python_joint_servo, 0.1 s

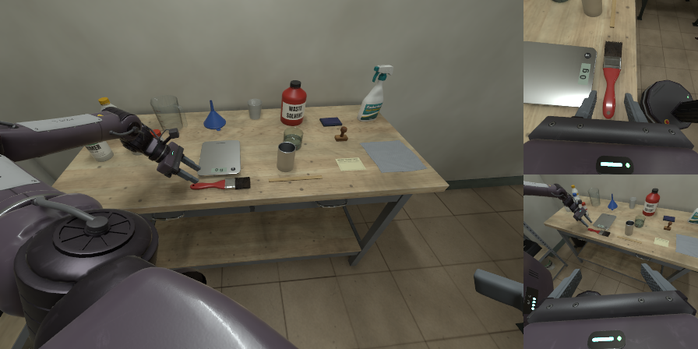R joints 82 72 -32 139 -66 34 -71, 347 -81 399, 25 76 -60, 95 -30 1, 110. L joints 63 106 -89 86 -43 44 -143, 367 566 73, 46 -45 -77, -70 -71 0, 50. Torso joints 782. Camera 115 54 595, 54 45 -71, 64 -77 0
right.servo_j([1.431, 1.260, -0.553, 2.420, -1.145, 0.587, -1.244])
right.gripper.move(0.110)
left.servo_j([1.105, 1.858, -1.548, 1.493, -0.748, 0.763, -2.492])
left.gripper.move(0.050)
torso.move(0.782)

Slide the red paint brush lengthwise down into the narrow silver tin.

right.servo_j([1.432, 1.259, -0.554, 2.419, -1.145, 0.586, -1.245])
left.servo_j([1.107, 1.818, -1.607, 1.487, -0.666, 0.740, -2.456])
